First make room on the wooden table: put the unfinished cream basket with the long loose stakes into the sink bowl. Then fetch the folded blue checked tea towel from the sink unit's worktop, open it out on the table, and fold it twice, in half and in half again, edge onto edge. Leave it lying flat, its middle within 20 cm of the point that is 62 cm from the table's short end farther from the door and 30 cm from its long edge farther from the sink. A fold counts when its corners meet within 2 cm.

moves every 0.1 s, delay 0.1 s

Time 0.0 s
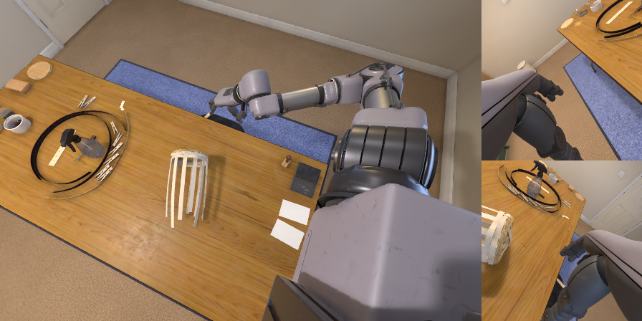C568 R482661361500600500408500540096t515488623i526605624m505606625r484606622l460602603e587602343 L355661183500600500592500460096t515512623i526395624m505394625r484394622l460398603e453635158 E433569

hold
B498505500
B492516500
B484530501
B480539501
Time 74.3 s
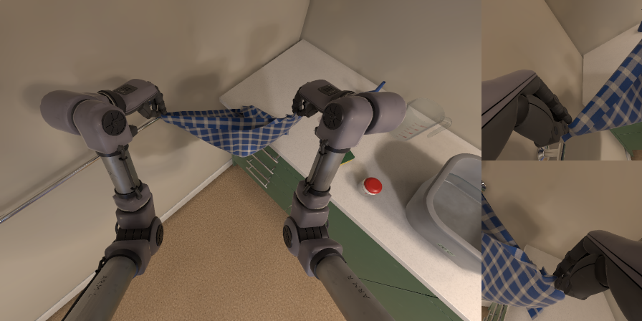C566 R538612340489597523459475588000t513544624i521555626m505553627r489547622l472548610e537632259 L440612340511597523459526413000t511461623i520453625m505449627r489453621l472451610e432634259 E500566

B451545536
B453543535
B456540532
B460536528
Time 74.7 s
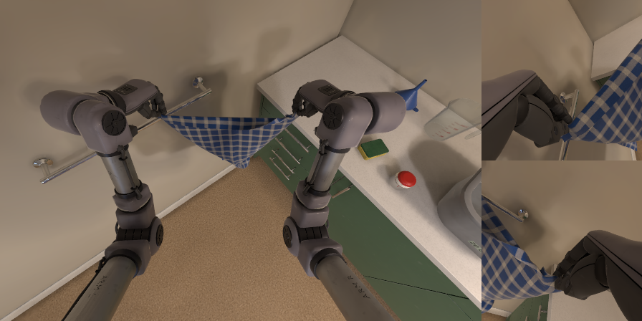C566 R537613340489597523459475588000t513545624i521555626m505553627r489547622l472548610e537632259 L440612340511597523459526413000t511461623i520453625m505449627r489453621l472451610e433634259 E500566

B465532525
B470528522
B476522518
B483516513
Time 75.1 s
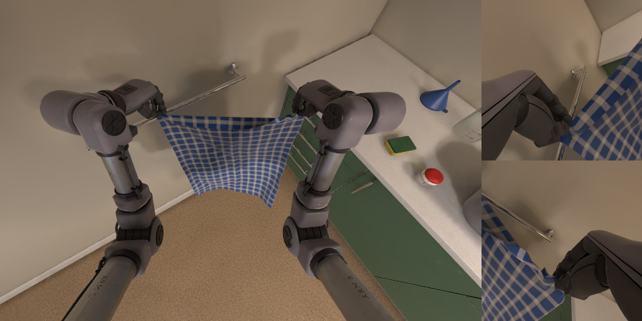C566 R538613340489597523459475588000t512545624i521555626m505553627r489547622l472548610e537632259 L440612340511597523459526413000t511461623i520453625m505449627r489453621l472451610e433634259 E500566

B490510508
B495504504
B494501508
B486500521
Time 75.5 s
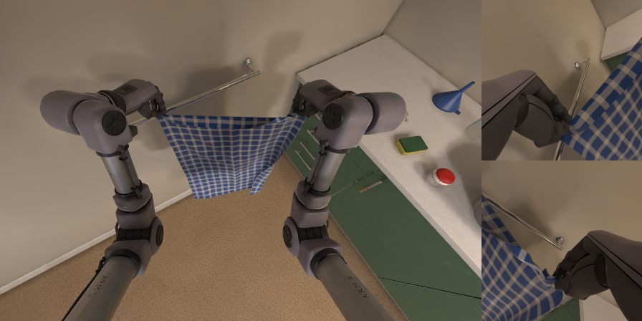C566 R537613340489597523459474588000t512545624i521555626m505553627r489547622l472548610e537632259 L440612340511597523459526413000t511461623i520453625m505449627r489453621l472451610e433634259 E500566

B475499536
B464498550
B457498560
B453498566
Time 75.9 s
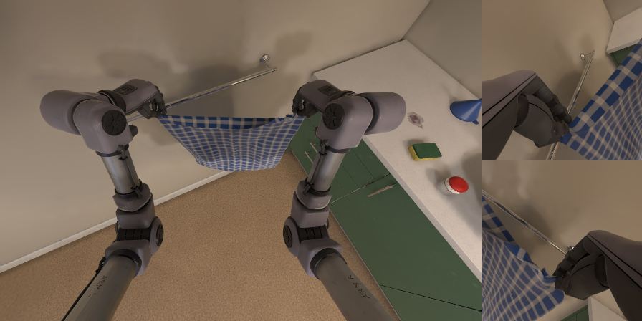C566 R538612340489597523459474588000t512545623i521555626m505553627r489547622l472548610e537632259 L441612341511597523459526413000t511461623i520453625m505449627r489453621l472451610e433634259 E500566

B451497569
B451497569
B454497565
B459498558
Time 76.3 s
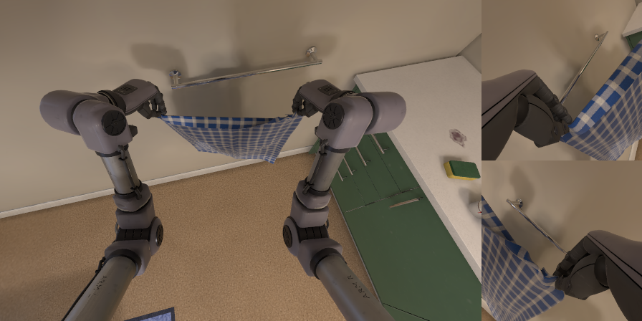C566 R537612340489597523459475588000t512545623i521555626m505554627r489547622l472548610e535632258 L440612340511597523459526413000t512461623i520453625m505449627r489453621l472451610e431634254 E500566

B466498549
B474499537
B485499522
B494500510
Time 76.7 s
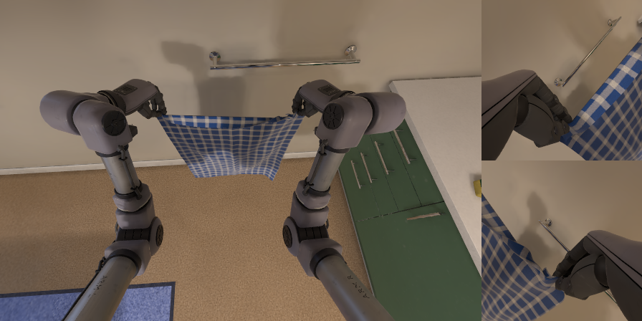C566 R538613340489597523459475588000t512545623i521554626m505554627r489547622l472548610e537632259 L441613340511597523459526413000t512461623i520452625m505449627r489453621l472451610e432634259 E500566

B494503510
B485508523
L498500498500500501500 B474513539
B465517552
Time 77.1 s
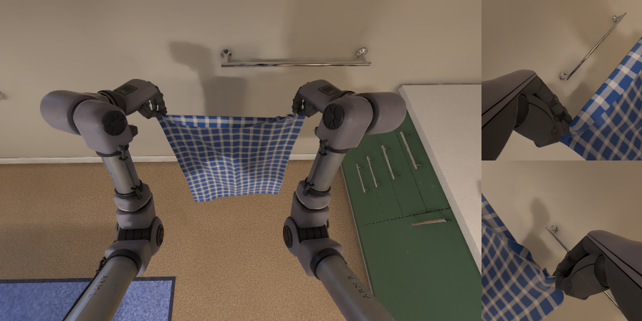C565 R538612340489597523459474588000t512545623i521554626m505554627r489547622l472548610e535632258 L441612341511596524459526413000t512461623i520452625m505449627r489453621l472451610e431634257 E500566

B458519561
B453520569
B452521571
R501500500 B454520568
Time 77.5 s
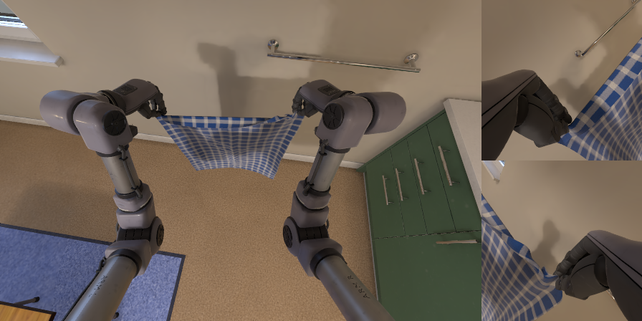C566 R537612340489597523459475588000t511545623i521554626m505554628r489547622l472548610e537632259 L440612340511597524459526413000t512461623i520452625m505449627r489453621l472451610e433634259 E500566

B458518563
B462517557
B470514545
B479510532
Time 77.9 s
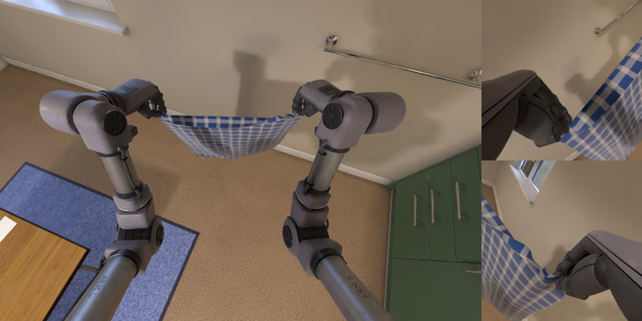C566 R537613340489597523459475588000t511545623i521554626m505554628r489547622l472548610e534632258 L440612340511597524459526413000t512461623i520452625m505449627r489453621l472451610e431634256 E500566

B489505516
B495503508
B493507512
B485515525
